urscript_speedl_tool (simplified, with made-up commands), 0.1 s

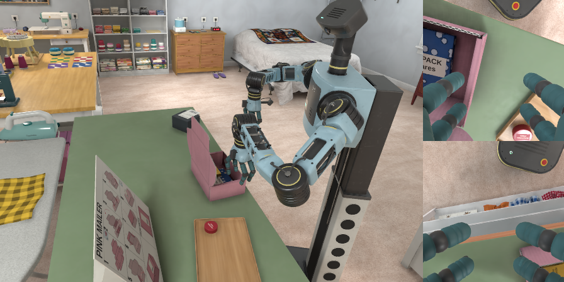R 213 626 1286, 0 100 -1, 13 -1 -99, 37, tips 18 -27 111, 19 27 111, -19 26 111, -19 -26 111. L 130 670 935, -1 100 1, 59 1 -81, 58, tips 19 38 131, 19 -37 131, -19 -37 131, -19 37 131. Base. Camera 1655, 2 49 87, 100 -4 0

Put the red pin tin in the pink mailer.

right: speedl(in_tool([0.000, 0.000, 0.000, 0.00, 0.00, 0.00]), a=5)
right: rq_move(170)
right: set_thumb([0.000, 0.000, 0.000])
right: set_index([0.000, 0.000, 0.000])
right: set_middle([0.000, 0.000, 0.000])
right: set_ring([0.000, 0.000, 0.000])
left: speedl(in_tool([-0.101, 0.220, 0.006, -0.04, 0.00, -0.44]), a=5)
left: rq_move(120)
left: set_thumb([0.000, 0.000, 0.000])
left: set_index([0.000, 0.000, 0.000])
left: set_middle([0.000, 0.000, 0.000])
left: set_ring([0.000, 0.000, 0.000])
set_base([0.000, 0.000, 0.00])
